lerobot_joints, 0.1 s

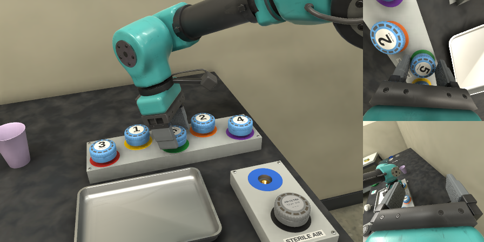R joints 0 7 142 7 -52 161, 522 -342 307, 99 -5 -15, -6 -99 -8, 94. L joints -28 76 47 -13 81 22, 720 -103 61, -24 5 -97, 23 97 0, 59. Camera 624 459 442, 12 -84 -53, -99 -10 -6
{"right_j1.pos": 0.3, "right_j2.pos": 6.7, "right_j3.pos": 141.8, "right_j4.pos": 7.0, "right_j5.pos": -51.7, "right_j6.pos": 160.7, "right_grip.pos": 100, "left_j1.pos": -27.7, "left_j2.pos": 76.0, "left_j3.pos": 46.7, "left_j4.pos": -13.2, "left_j5.pos": 81.3, "left_j6.pos": 21.9, "left_grip.pos": 62}

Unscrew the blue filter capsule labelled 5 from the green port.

{"right_j1.pos": 0.3, "right_j2.pos": 6.7, "right_j3.pos": 141.9, "right_j4.pos": 6.9, "right_j5.pos": -51.7, "right_j6.pos": 160.8, "right_grip.pos": 100, "left_j1.pos": -29.3, "left_j2.pos": 76.0, "left_j3.pos": 49.2, "left_j4.pos": -20.1, "left_j5.pos": 80.5, "left_j6.pos": -2.6, "left_grip.pos": 62}
